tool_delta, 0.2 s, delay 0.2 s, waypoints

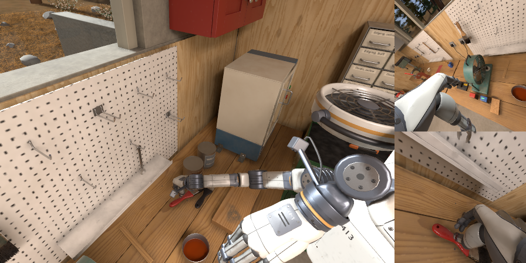R -42 890 636, -1 100 1, -59 -2 81, 6, tips 15 36 124, 23 57 125, 7 58 125, -10 40 66, -21 39 59. L 125 402 173, 0 100 0, 97 0 24, 96, tips 15 12 123, 21 -106 124, 4 -106 125, -13 -107 122, -28 -104 102. Camera 1809, 3 61 79, 100 -5 0

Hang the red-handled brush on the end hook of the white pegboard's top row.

R500500504500500500499t500500500i500500500m500499500r500500500l500500500 L500500500
